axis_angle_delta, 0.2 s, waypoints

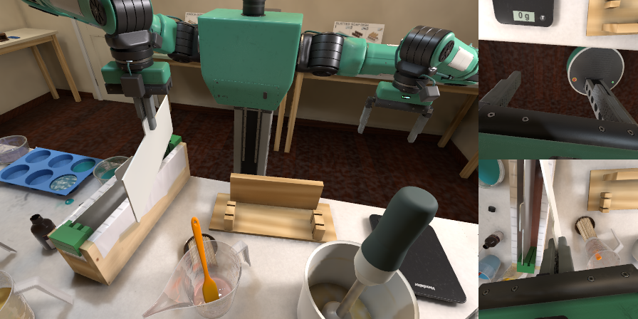R 563 -122 317, 0 0 -100, -24 97 0, 3. L 348 417 252, 0 0 -100, -10 -99 0, 110. Base. Camera 971 159 582, -77 -16 -61, -22 97 2

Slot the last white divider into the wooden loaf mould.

right position: 0.5 -4.8 -0.2; rotation: 0.00 0.00 -1.00 13.5; gripper: 0.0
left position: 0.0 0.0 0.0
base: 0.0 0.0 0.0
